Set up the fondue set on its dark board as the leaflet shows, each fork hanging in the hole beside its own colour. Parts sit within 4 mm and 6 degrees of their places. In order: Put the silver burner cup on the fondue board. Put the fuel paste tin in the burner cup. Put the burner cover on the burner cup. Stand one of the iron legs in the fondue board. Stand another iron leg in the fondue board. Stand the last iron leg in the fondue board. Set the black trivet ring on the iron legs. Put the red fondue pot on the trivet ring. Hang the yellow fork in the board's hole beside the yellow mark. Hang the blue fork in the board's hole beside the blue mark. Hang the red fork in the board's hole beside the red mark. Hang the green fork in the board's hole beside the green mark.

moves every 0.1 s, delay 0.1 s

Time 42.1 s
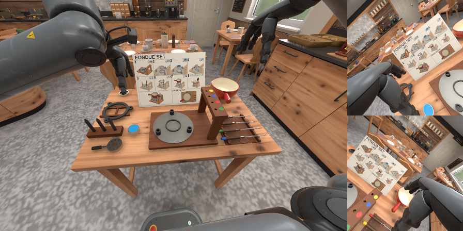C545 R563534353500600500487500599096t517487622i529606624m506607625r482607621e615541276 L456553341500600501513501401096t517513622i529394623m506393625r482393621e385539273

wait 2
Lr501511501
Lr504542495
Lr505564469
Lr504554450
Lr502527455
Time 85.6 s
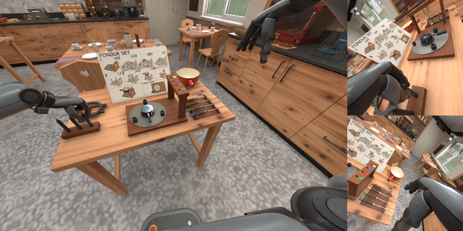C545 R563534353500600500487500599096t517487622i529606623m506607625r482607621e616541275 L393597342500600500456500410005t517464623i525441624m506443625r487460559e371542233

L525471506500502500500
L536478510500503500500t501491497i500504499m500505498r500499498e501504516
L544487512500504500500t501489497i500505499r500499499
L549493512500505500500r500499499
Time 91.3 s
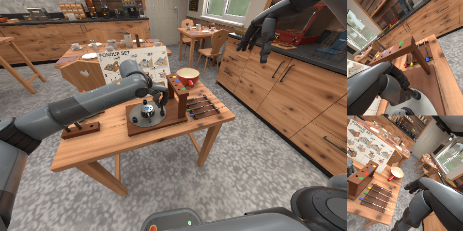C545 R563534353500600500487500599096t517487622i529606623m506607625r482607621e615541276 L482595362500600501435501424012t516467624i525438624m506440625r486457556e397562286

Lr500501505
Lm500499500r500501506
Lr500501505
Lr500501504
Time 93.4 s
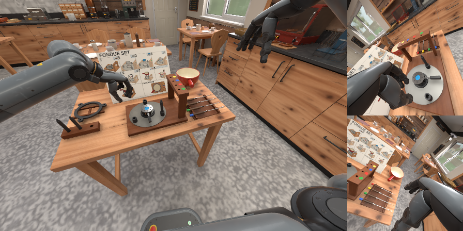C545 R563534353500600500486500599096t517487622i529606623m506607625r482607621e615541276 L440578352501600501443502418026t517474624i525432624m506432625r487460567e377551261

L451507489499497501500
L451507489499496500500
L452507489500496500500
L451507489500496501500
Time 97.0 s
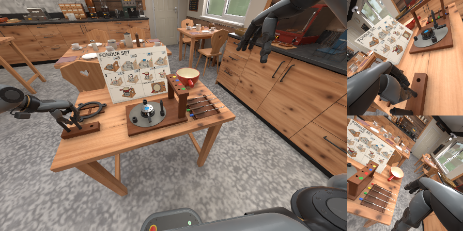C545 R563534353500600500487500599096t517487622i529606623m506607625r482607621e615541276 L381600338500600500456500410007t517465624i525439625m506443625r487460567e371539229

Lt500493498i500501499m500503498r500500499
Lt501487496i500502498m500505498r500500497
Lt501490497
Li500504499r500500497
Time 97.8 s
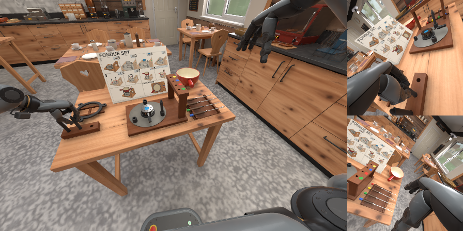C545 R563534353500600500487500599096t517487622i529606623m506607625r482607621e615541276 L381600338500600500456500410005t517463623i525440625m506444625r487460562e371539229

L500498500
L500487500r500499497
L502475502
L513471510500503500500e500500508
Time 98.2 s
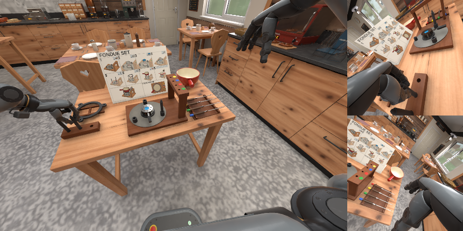C545 R563534353500600500487500599096t517487622i529606623m506607625r482607621e616541276 L381598338500600500456500410005t517463623i525440625m506444625r487459559e371539229

L526473519500506500500
L536481528500508500500t501490497i500506498m500505498r500499499
L541491532500509500500t501489497m500506498
L543496533500510500500r500499499
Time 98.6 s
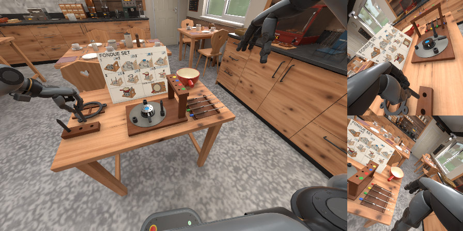C545 R563534353500600500487500599096t517487622i529606623m506607625r482607621e615541276 L391588346500600500449500414005t517463623i525440625m506444625r487458557e371543237

L544497534500510500500
L544497533501509500500e514515545
L544497533501509500500e519510545
L544497533501510500500e523508545
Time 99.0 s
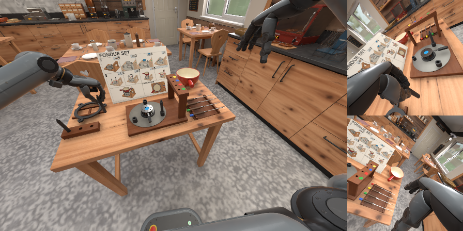C545 R563534353500600500487500599096t517487622i529606623m506607625r482607621e616541276 L410586360500600499437500422004t517463624i525440624m506444625r486458556e375553257

L544497533501510500500
L543497533501509500500
L544497533501509500500
L542498532500509500500
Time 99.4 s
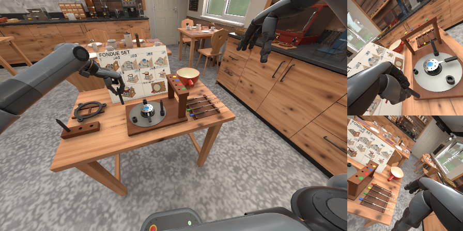C545 R563533353500600500487500599096t517487622i529606623m506607625r482607621e615541276 L430585375500600500426500432004t517463624i525440624m506444625r486458556e387555277

L539498530500509500500
L530498523501507500500
L520498515501504500500
L509498507501502500500
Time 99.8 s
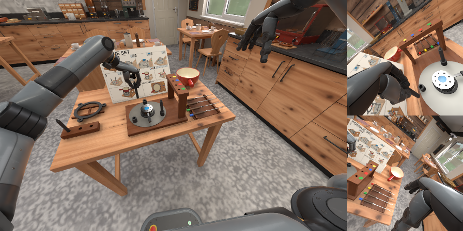C545 R563534353500600500487500599096t517487622i529606623m506607625r482607621e615541276 L446584388500600499418499442004t517463624i525440624m506444625r486458556e405554291

hold
hold
L500500500
hold
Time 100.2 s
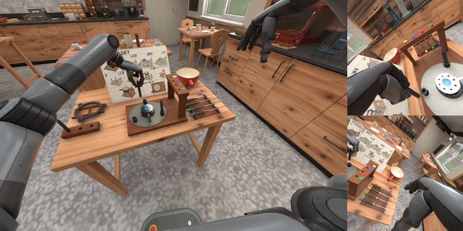C545 R563533353500600500487500599096t517487622i529606623m506607625r482607621e615541276 L449584390500600500417500444004t517463624i525440624m506444625r486458556e408554294

hold
hold
hold
L505501495501500499500
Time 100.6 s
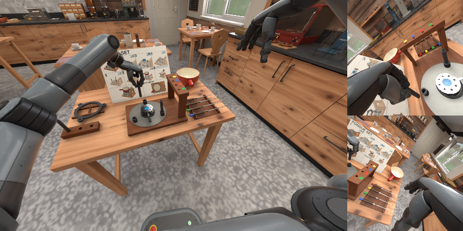C545 R563533353500600500487500599096t517487622i529606623m506607625r482607621e615541276 L449584390500600500417500444004t517463624i525440624m506444625r486458556e408554294

L511504491502500498500
L512504490503500498500e487505493
L510504492
L506505495
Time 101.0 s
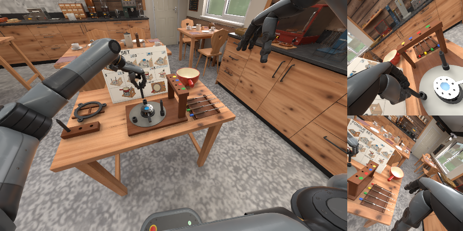C545 R563534353500600500486500599096t517487622i529606623m506607625r482607621e615541276 L452585387502600503417503444004t517463624i525440624m506444625r486458556e404556291

L502507499
L500509500
L500509500
L500505499
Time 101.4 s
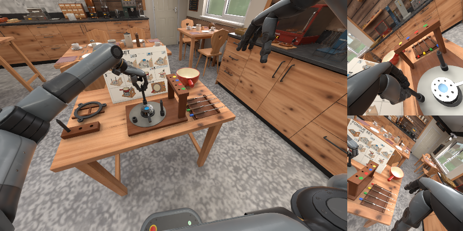C545 R563534353500600500487500599096t517487622i529606623m506607625r482607621e615541276 L454589386502600503417503444004t517463624i525440624m506444625r486458556e403558290

hold
L500499500501500500500
hold
hold
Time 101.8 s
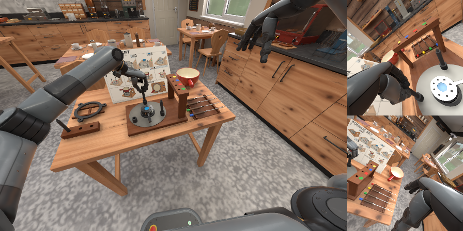C545 R563534353500600500487500599096t517487622i529606623m506607625r482607621e615541276 L454590386502600504417504444004t517463624i525440624m506444625r486458556e403558290

L499505499
L500510499
L500510500
L500508500
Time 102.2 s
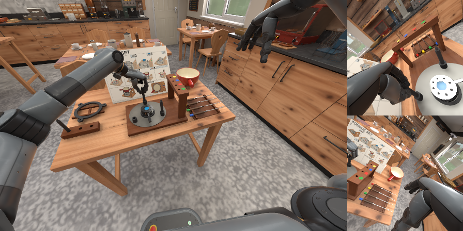C545 R563534353500600500487500599096t517487622i529606623m506607625r482607621e615541276 L454592386502600504417504444004t517463624i525440624m506444625r486458556e402559290

L500505500
hold
hold
hold
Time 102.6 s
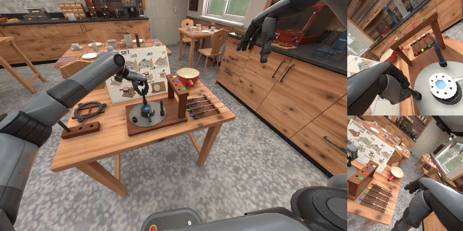C545 R563534353500600500487500599096t517487622i529606623m506607625r482607621e615541276 L454595386502600504417504444004t517463624i525440624m506444625r486458556e402561290

hold
Lt500495499i500503499m500503499
Lt501500500i500501500m500501500
Lt500501500i500499500m500499500
Lt500501500i500498500m500498500
Lt500502500i500497500m500497500
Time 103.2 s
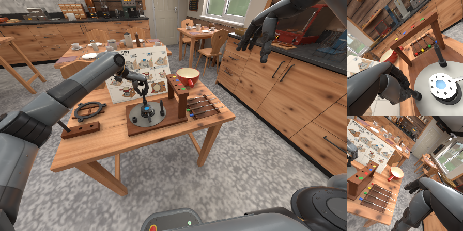C545 R563534353500600500487500599096t517487622i529606623m506607625r482607621e615541276 L454595386502600504417504444007t518465624i525439625m506444626r486458556e402561290

Lt500502500i500497500m500497500
Lt500506499i501494500m500492499r500501504
Li500497500m500494499r500502506
Li500499500r500503507
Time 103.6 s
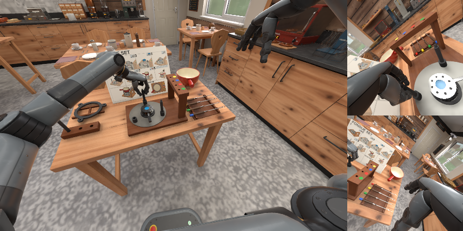C545 R563534353500600500487500599096t517487622i529606623m506607625r482607621e615541276 L454595386502600504417504444013t517467624i525436625m506440625r487458557e402561290

Li500502500r500501506
Lr500500505
hold
hold
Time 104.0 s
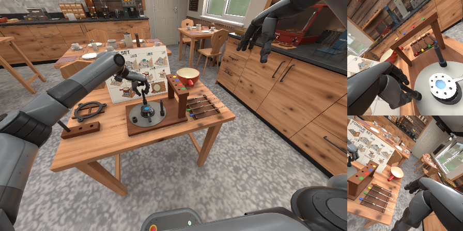C545 R563534353500600500487500599096t517487622i529606623m506607625r482607621e615541276 L454595386502600504417504444019t517471623i525435625m506435624r487460565e402561290

L500488500
L499474499
L492465495
L483464489t500503501i500496500m500497500
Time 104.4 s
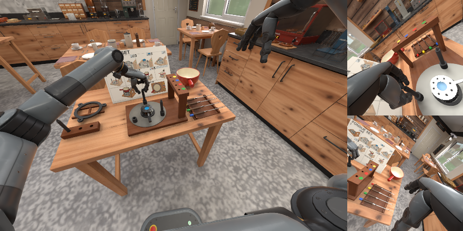C545 R563534353500600500487500599096t517487622i529606623m506607625r482607621e615541276 L454589386502600504417504444019t517471623i525435625m506435624r487460566e403558290

L470474482499500500500e479488485
L458487475m500497500e470492476
L454496472i500499500
L453498472499500500500
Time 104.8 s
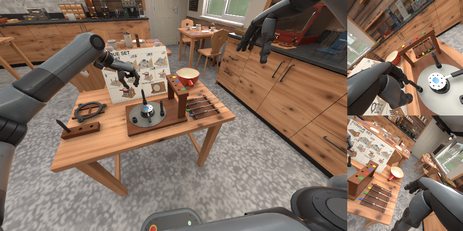C545 R563534353500600500486500599096t517487622i529606623m506607625r482607621e615541276 L441578378502600504417503444025t517474624i525432625m506433625r487460566e393554283

L453499472
L454500471
L454499471498500501500
L453499472
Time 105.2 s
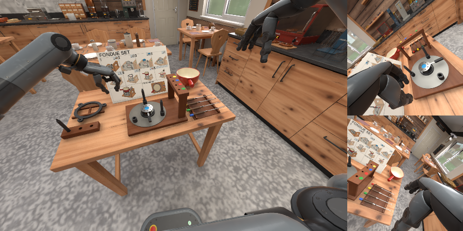C545 R563533353500600500486500599096t517487622i529606623m506607625r482607621e615541276 L421578366502600503417503444026t517474624i525432625m506432625r487460566e381554269

L453499472e484491471
L454499472e487490469
L454499472499500500500e490490471
Re500500500 L454500472e492491475
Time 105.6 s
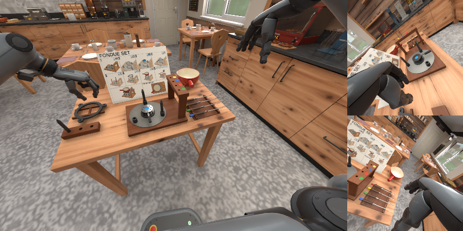C545 R563534353500600500486500599096t517487622i529606623m506607625r482607621e615541276 L400578353501600502417502444026t517474624i525432625m506432625r487460566e375550255

L454500472499500501500
L454503472499500501500
L458510474
L463517478
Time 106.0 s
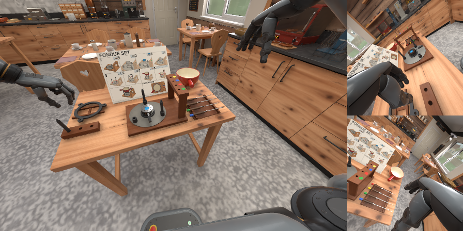C545 R563534353500600500486500599096t517487622i529606623m506607625r482607621e615541276 L380578341500600501417501444026t517474624i525432625m506432625r487460566e371547244

L477521486
L491519494499500500500
L498512499
hold
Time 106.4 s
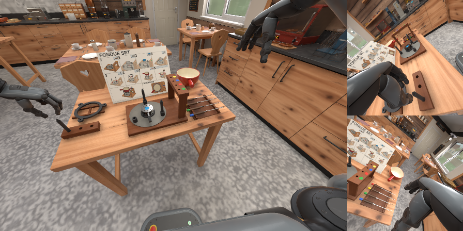C545 R563533353500600500487500599096t517487622i529606623m506607625r482607621e616541276 L369586334501600501417501444026t517474624i525432625m506432625r487460566e371546239

hold
hold
hold
L500508500
L501517499
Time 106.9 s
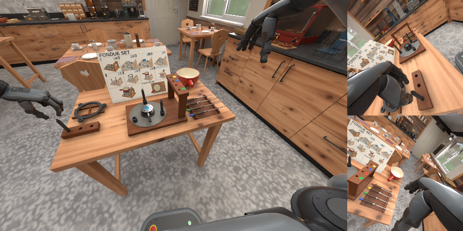C545 R563534353500600500487500599096t517487622i529606623m506607625r482607621e615541276 L369587334500600500417500444026t517474624i525432625m506432625r487460566e371547239

L501523499
L500524499
L500521499
L500516500
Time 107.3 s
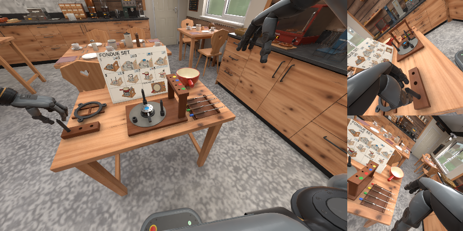C545 R563534353500600500487500599096t517487622i529606623m506607625r482607621e615541276 L369596334500600500417500444026t517474624i525432625m506432625r487460566e370549238

L500509500
hold
hold
Lt500496500i500503500m500503500
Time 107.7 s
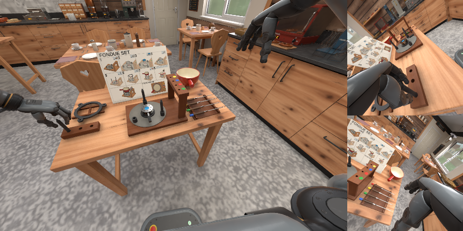C545 R563534353500600500487500599096t517487622i529606623m506607625r482607621e615541276 L369600334500600500417500444026t517474624i525432625m506432625r487460566e370551238

L500500500t500493500i500505500m500505500
hold
Lt500494500i500505500m500505500
Lt500495500i500505500m500505500
Lt500495500i500505500m500505500
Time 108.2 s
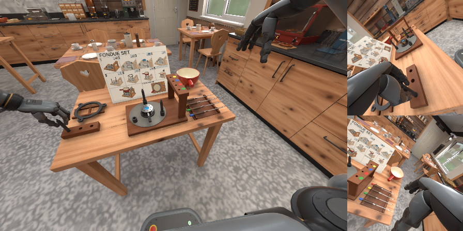C545 R563534353500600500487500599096t517487622i529606623m506607625r482607621e615541276 L369601334500600500417500444014t517468624i525437625m506437625r487460566e370551238

Lt500494500i499505500m500505500
Lt500499500i500501500m500505500
Lt500500499m500505500
Li500500499m500506500
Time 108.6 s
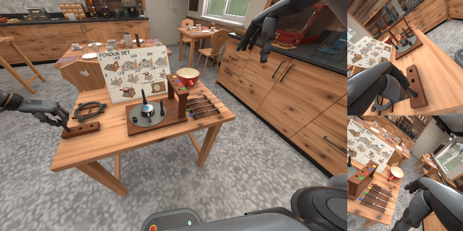C545 R563534353500600500487500599096t517487622i529606623m506607625r482607621e615541276 L369600334500600500417500444007t517465625i525440625m506443625r487460566e370551238

Lt500494498i500503499m500501499
Lt501488497i500505498m500501498r500500499
Lt501487497i499506499m500502498r500500497
Lm500504498
